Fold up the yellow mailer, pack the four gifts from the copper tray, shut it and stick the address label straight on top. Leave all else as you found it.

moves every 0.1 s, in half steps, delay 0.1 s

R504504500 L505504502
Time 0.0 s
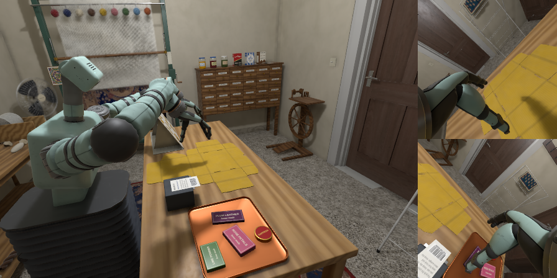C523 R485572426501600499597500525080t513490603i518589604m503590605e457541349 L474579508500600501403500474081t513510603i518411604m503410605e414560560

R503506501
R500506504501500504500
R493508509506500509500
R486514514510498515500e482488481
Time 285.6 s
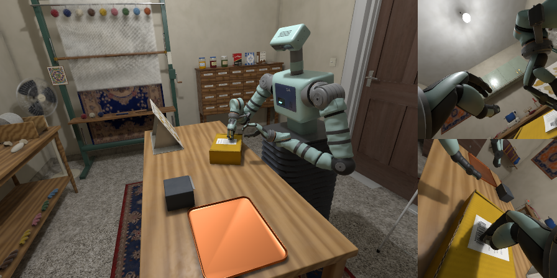C523 R528620530500600500449500414000t509541602i515538604m503541604e558618609 L543600502405530512531595507031t512482605i518439605m503439605e640623445

R435504515t501496500i504503501 L489490403494498485500t500504500i500497500m500497500e512450424
R430504513i502503501 L486494400494498485500t500506500i500494500m500494500e510440423
R442504495t499497500i502503501m499502502 L486494400494498485500t500503500i500498500m500497500e508430423
R466504464t498497500i502504501m499503502 L486496402494496485500t501506500i500495500m500495500e508422428
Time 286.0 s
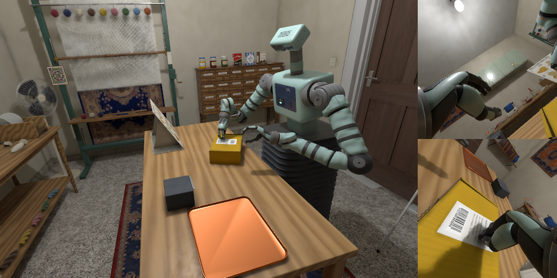C523 R515620533500600500449500414000t511539601i519538604m503539604e554615610 L540598480409541510542591503042t512488605i518433606m503433605e644612428

R493506451t498497500 L484498401494496485500t501504500i500497500
R521506457t498497500m499504502 L483500399494498485500t500505500i500495500m500495500
R544506469 L484500401494498485500
R560508482i502505501 L484500407494496485500t500504500i500496500m500496500e503412454
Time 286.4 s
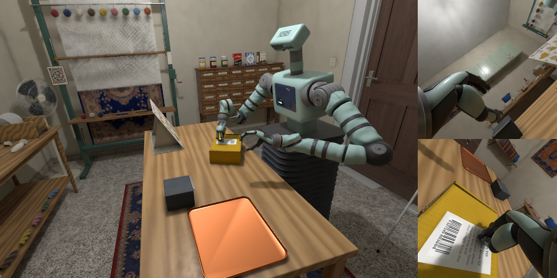C523 R515620524500600500449500414000t511538600i519538604m503539604e551614603 L536597458415552508552585498051t513493605i518429606m503429605e646594414

R569508489 L489500431496496489500
R570508491t497496501 L495500467
R552496494i502505502e509508485
R524474501t497496500i503506502
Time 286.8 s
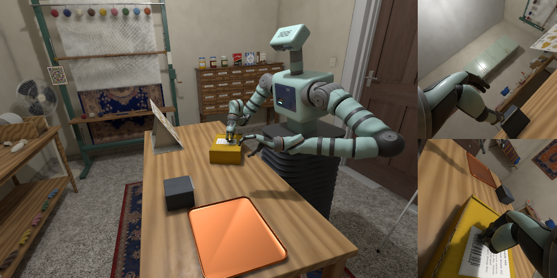C523 R528620521499600500449500414000t511538600i520538604m502540604e555617601 L534597447418557506557582497057t513496605i518426606m503426605e647582408

R503456507
R494450511i500502500
R487448527498502501500m500501500
R482444551496504501500t500496502i499503501m500503501e463464530
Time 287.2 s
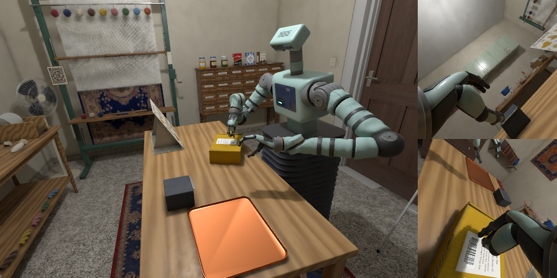C523 R529610523500600500449500414000t509535600i521541605m502542606e550614599 L534597446418557505557582497057t513496605i518426606m503426605e647582408

R478450567495504504500t501491503i500510502m500509501e474468547
R475464573493506505500t502489503i500514502m500511500e486474555
R474474573493506505500t502494502i499510501m501507500e499482556
R473480571495506504500t502492501i499511499m501508499e507486555
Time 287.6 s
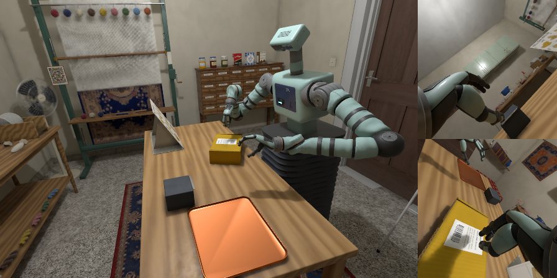C523 R524599537497600495445494417011t510526603i520548607m502551606e547609609 L534597447418557505557582497057t513496605i518426606m503426605e647582408

R475484571495506504500t501498501i499508500m501503500e515488552
R476490570495506504500t501494500i499509498m501507499e519494548
R478492569495506504500t501499501i500504499m500502500e524498542
R476494568493508505500t501494500i500507499m500506500
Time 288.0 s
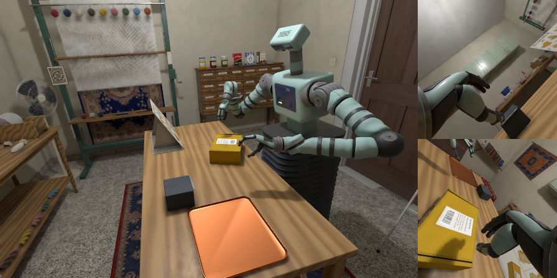C523 R518595552493599491442489419024t511521604i518557606m503558605e552609620 L534597447418557505557582497057t513496605i518426606m503426605e647582408

R476496568493508505500t501497500i500503499m500503500
R478500569495506504500t501492501i499507500m501507500e525500531
R483500554497504503500t501491501i499508500m501509500
R493502525
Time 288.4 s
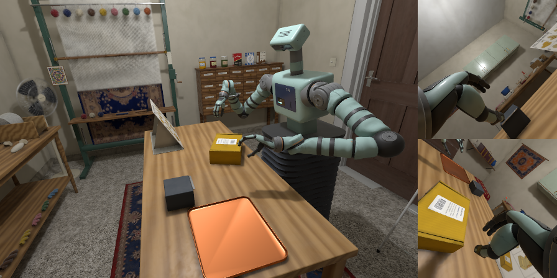C523 R513594567490599487438483423035t512515604i518563606m503563605e561611627 L534597447418557505557582497057t513496605i518426606m503426605e647582408

Rt500496500
hold
hold
R501502502
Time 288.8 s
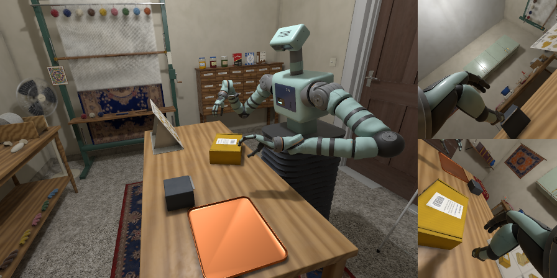C523 R512594568489599487438483423047t513510605i517569606m504570606e562612628 L534597447418557505557582497057t513496605i518426606m503426605e647582408

hold
hold
hold
hold
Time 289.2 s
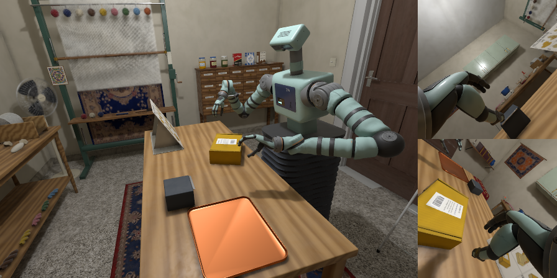C523 R512594569489599487438483423047t513510605i517569606m504570606e562611629 L534597447418557505557582497057t513496605i518426606m503426605e647582408

hold
hold
hold
hold
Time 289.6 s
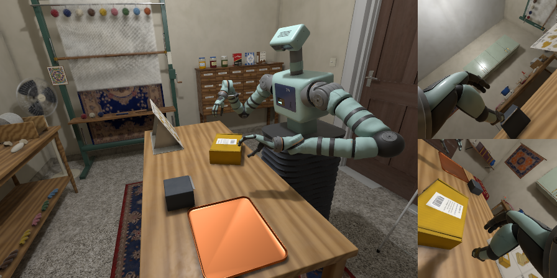C523 R512594569489599487438483423047t513510605i517569606m504570606e562611629 L534597447418557505557582497057t513496605i518426606m503426605e647582408

hold
hold
hold
hold
